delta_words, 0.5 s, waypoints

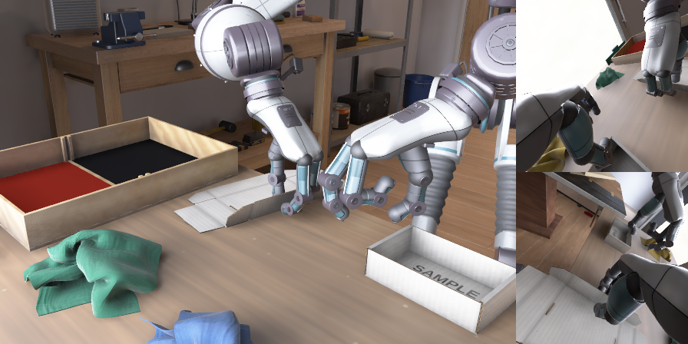R 51 371 801, -12 98 14, 57 18 -80, 21, tips 22 37 153, 30 78 154, 6 80 154. L 147 308 602, -13 99 -3, 97 14 21, 36, tips 23 -19 141, 23 -97 142, 8 -54 93. Camera 401, 0 38 93, 100 0 0

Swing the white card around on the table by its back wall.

R right 1 down 1 away 1 tipaway 0 close 12t500506500i500493500m500493500 L down 1 close 1t500500500i500500500m500500500
